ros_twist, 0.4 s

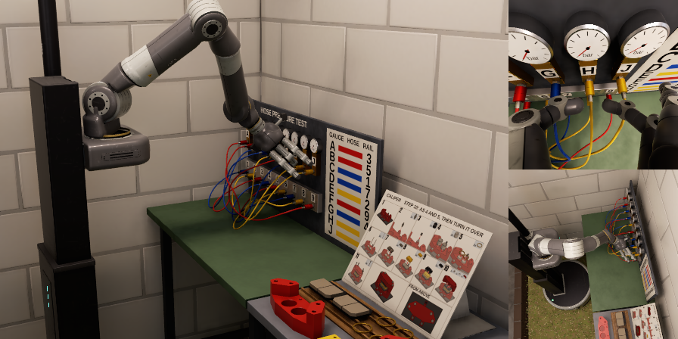R 689 -37 260, 67 -12 -73, -18 -98 0, 27, tips 0 -26 157, 30 110 168, 0 24 161, -30 110 168. Base. Camera -508 -1946 830, 47 85 -26, 88 -48 -1

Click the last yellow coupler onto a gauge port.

twist: {linear: {x: -0.151, y: 0.007, z: 0.084}, angular: {x: 0.03, y: 0.28, z: 0.20}}
gripper: {position: 0.066}
thumb: {thumb_x: 0.000, thumb_y: -0.057, thumb_z: 0.042}
index: {index_x: 0.000, index_y: 0.014, index_z: -0.013}
middle: {middle_x: 0.000, middle_y: 0.056, middle_z: 0.038}
ring: {ring_x: 0.000, ring_y: 0.017, ring_z: -0.015}
cmd_vel: {linear: {x: 0.000, y: 0.000}, angular: {z: 0.000}}
